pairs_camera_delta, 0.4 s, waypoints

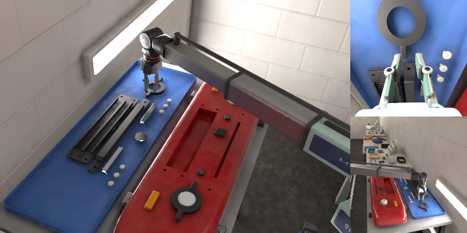R -100 -122 1655, -6 77 64, 92 28 -26, 27. Base. Camera 1006, 6 -77 -64

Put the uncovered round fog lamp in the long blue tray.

position x=+96 y=-16 z=-49 grip=+37
